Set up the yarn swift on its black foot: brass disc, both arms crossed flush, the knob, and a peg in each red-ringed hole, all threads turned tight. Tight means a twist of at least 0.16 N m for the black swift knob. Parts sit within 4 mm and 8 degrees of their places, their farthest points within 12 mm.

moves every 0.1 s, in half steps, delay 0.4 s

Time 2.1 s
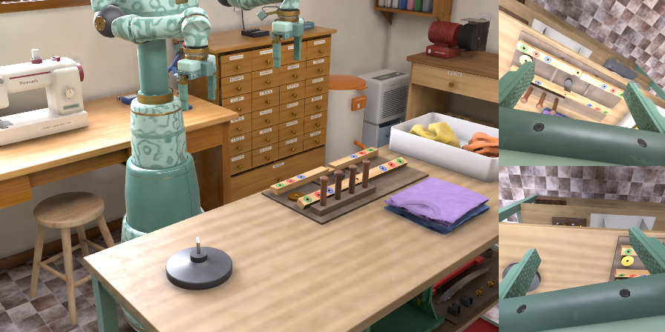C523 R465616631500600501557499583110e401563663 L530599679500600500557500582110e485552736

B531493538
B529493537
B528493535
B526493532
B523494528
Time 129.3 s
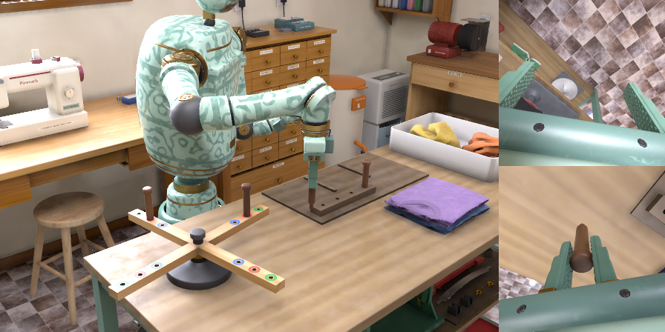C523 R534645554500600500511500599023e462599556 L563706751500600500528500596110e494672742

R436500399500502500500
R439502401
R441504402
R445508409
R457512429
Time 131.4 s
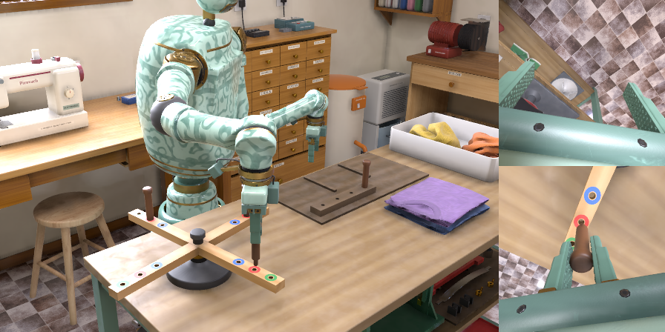C523 R500649501500600500511500599023e452599555 L563706751500600500528500596110e494672742

R499510498502500501500
R499510498503500503500
R502510499503500503500
R502510499
R500510500502500501500
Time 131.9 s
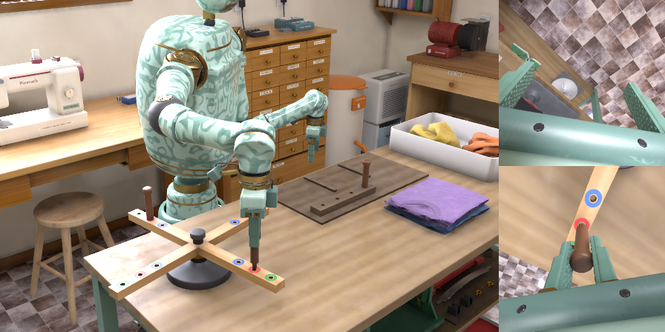C523 R500652501500600500511500599023e451600555 L563706751500600500528500596110e494672742

R500512500
R500512500501500502500
R500512500
R500514500
R500514500
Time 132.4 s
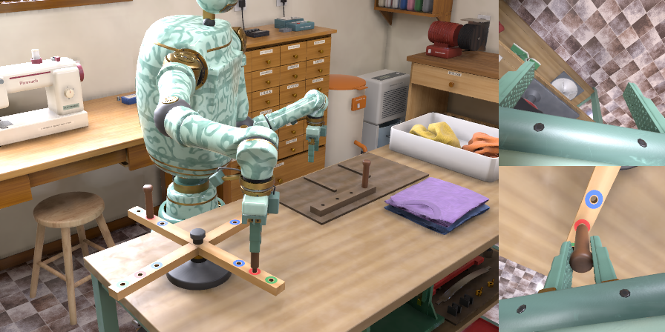C523 R500654501498600502511498599023e455601556 L563706751500600500528500596110e494672742

R500512500
R500510500
hold
hold
R499500498
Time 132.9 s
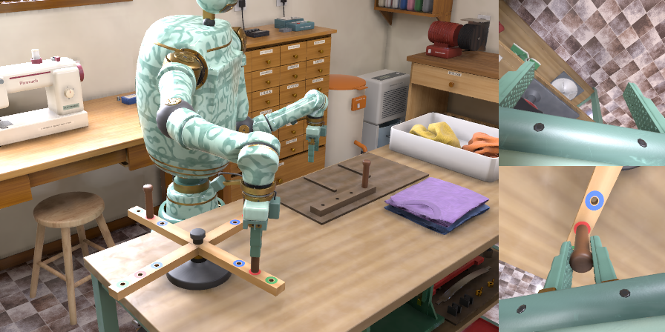C523 R500657501497600502511498599023e456602556 L563706752500600500528500596110e494672742

hold
hold
hold
R500500500
hold
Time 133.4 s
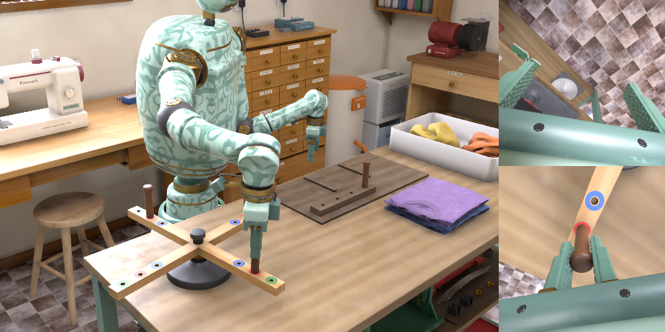C523 R500657500497600502511498599023e456602556 L563707752500600500528500596110e494673742

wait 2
R500500500500500500524
R500502500
R500504500
R498494501
R498476501
R499452502
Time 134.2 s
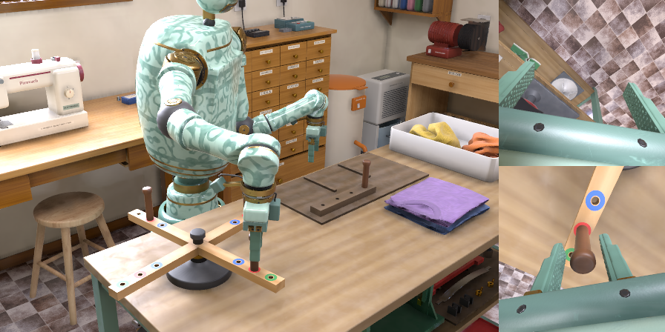C523 R500658500497600502511498599047e456602556 L563706751500600500528500596110e494673742

R501430502
R509430516
R525444539
R541464563500500500500
R555480584
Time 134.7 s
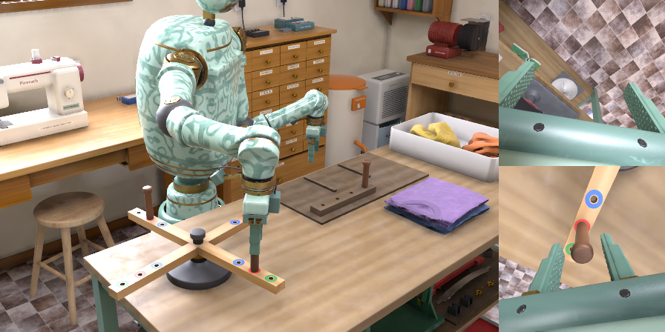C523 R500652501497600502511498599047e455601556 L563706751500600500528500596110e494673742

R562492597499500498500
R566498602
R566502602
R568502601
R568502601
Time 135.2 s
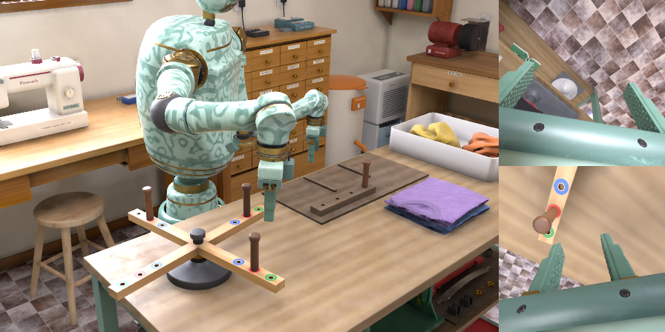C523 R509640515498600501511499599047e452598555 L563706751500600500528500596110e494672742

R568500601
R566500602
R566500600
R566500600499500498500
R566498600
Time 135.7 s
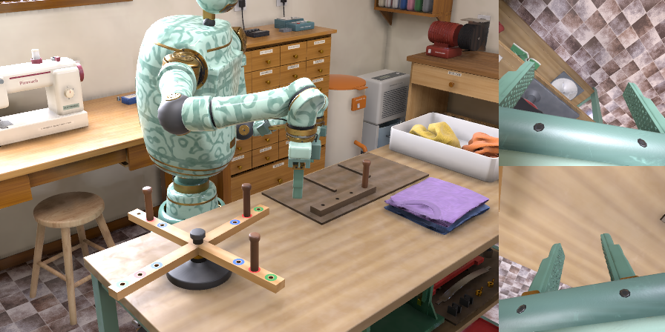C523 R526641540498600501511499599047e457599555 L563706751500600500528500596110e494672742

R563498599
R565498598
R565500598
R566498600499498498500
R563500599
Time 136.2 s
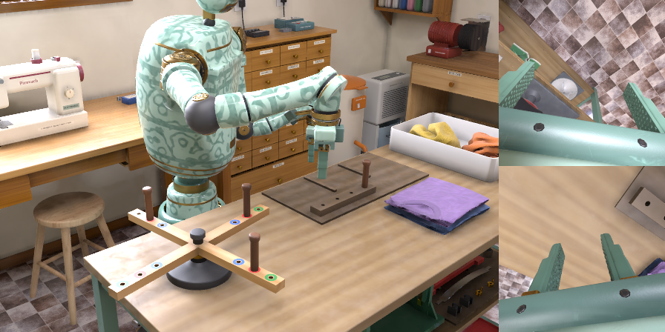C523 R544641566498600501512500599047e472600558 L563706751500600500528500596110e494673742

R565498598
R565502598
R565502598501500498500
R563508599
R563516599
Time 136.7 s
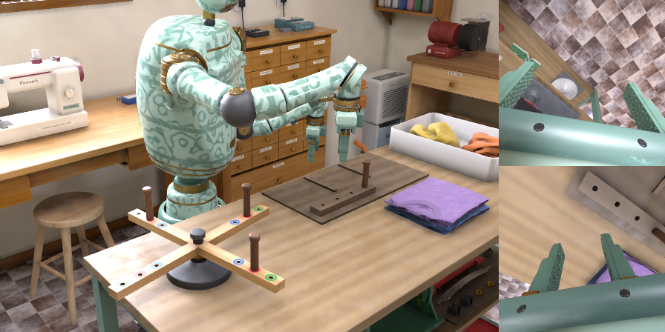C523 R560641592499600500511500599047e492599567 L563706751500600500528500596110e494672742

R559530591499500498500
R554546582
R540552560
R521550531
R507534509
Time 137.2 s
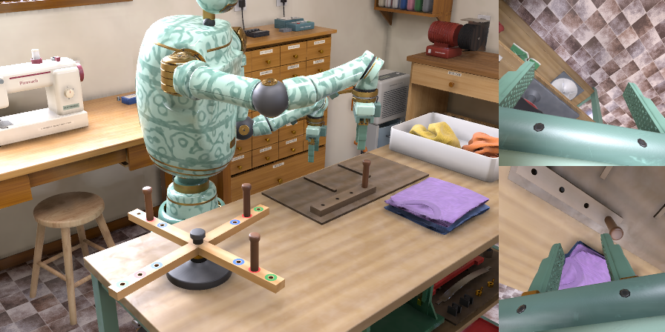C523 R577643617499600501511500599047e511598584 L563706751500600500528500596110e494672742

R500516500
hold
hold
hold
hold
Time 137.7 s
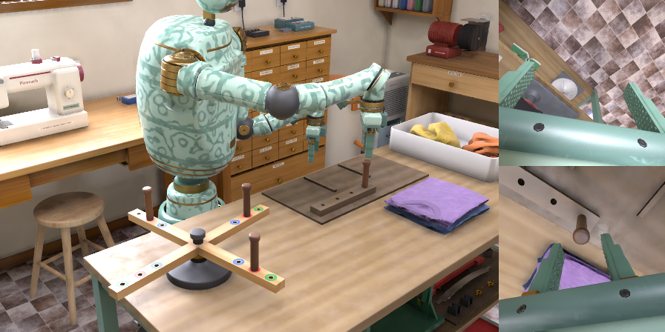C523 R584654628499600500511500599047e519604597 L563706751500600500528500596110e494673742

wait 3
R498518499
R498538499
R500554500
R500558500
R498548501499500498500
R498532501
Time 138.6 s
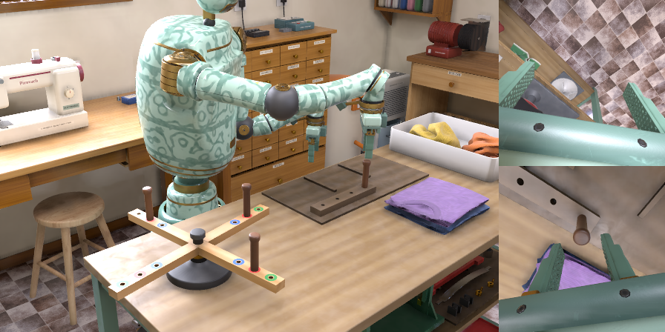C523 R584656628500600500511500599047e519605596 L563706751500600500528500596110e494672742

R500516500
hold
hold
hold
R498498501500500500460
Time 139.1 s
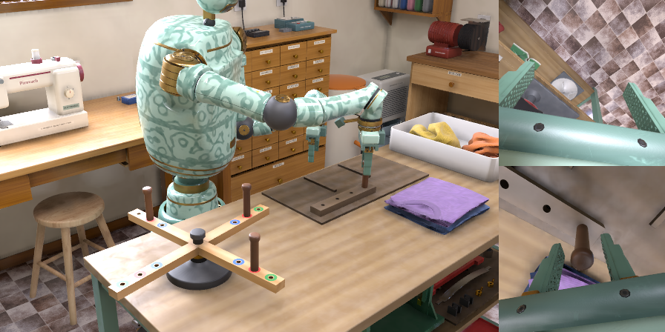C523 R584668628500600500511500599047e518612597 L563706751500600500528500596110e494673742

R498500501500500500460
R498500501500500500460
R499500498500500500490
R499496498500500500490
R500484500500500500490
R498468501
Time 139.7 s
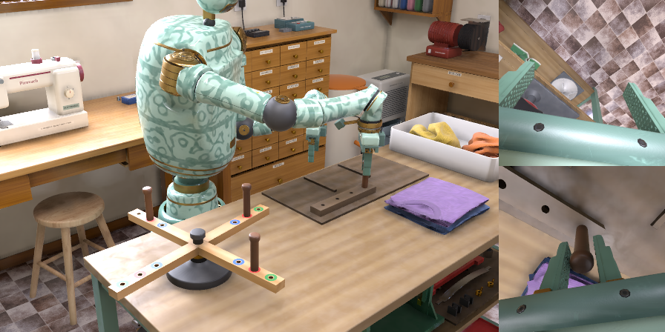C523 R584669628500600500511500599023e518613597 L563706751500600500528500596110e494672742

R496442499
R492420494
R481408483
R464408469
R445420451
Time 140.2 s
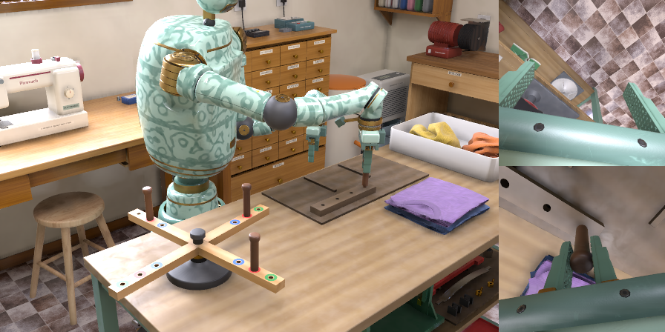C523 R584666627500600500511500599023e518611597 L563707751500600500528500596110e494673742

R431438438
R422456430
R419472425
R416484424e420498431
R414492422
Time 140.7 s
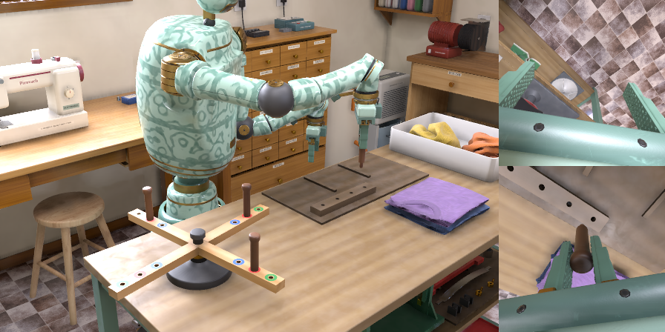C523 R577645621501600500511500599023e513599587 L563707751500600500528500596110e494672742

R414498422
R414500422
R416500424
R414500422
R414502422
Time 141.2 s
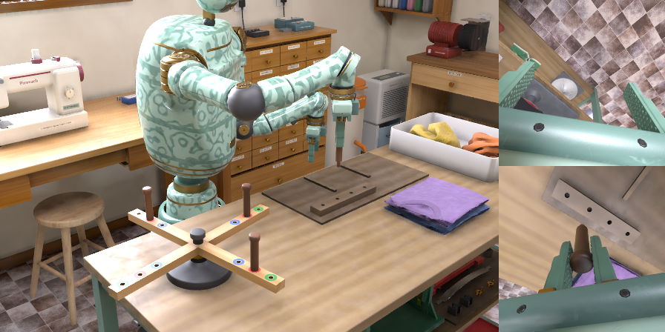C523 R557637602501600500511500599023e494596568 L563706751500600500528500596110e494672742

R414502422
R414500422
R414500422499500502500
R414500422
R416500422
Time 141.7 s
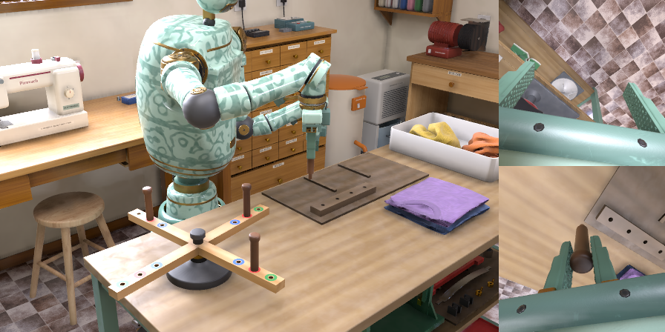C523 R535637582501600500511500599023e468596557 L563706751500600500528500596110e494672742

R416500424
R416500424
R416498424
R416500424
R416500424501500502500
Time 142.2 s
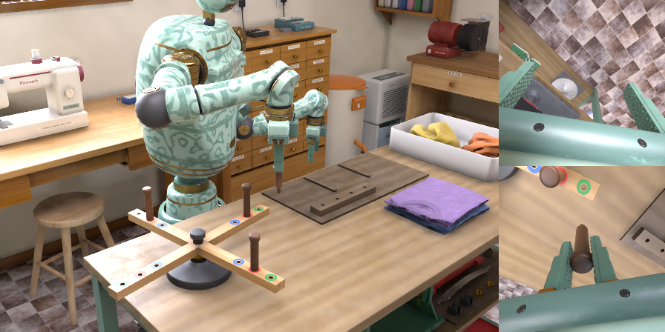C523 R514638562501600500511500599023e442595556 L563706751500600500528500596110e494672742

R414500424
R416500424e450498522
R416500424e458504520
R416498424e469508515
R416498424
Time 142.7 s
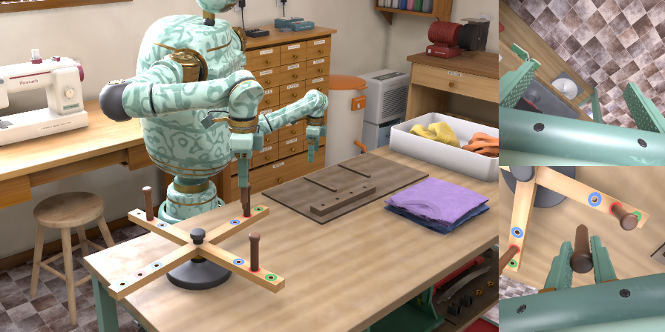C523 R492638542500600500511500599023e422591561 L563706751500600500528500596110e494672742

R416502424
R416504424
R419508425
R419512425e509512493
R424524430e512516492
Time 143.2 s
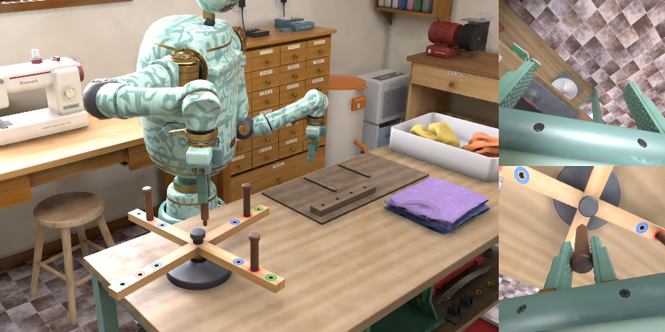C523 R470638522500600501511499599023e412592565 L563706751500600500528500596110e494672742

R432534436e521514486
R455538457
R477534477
R493520491
R499506498500500500500
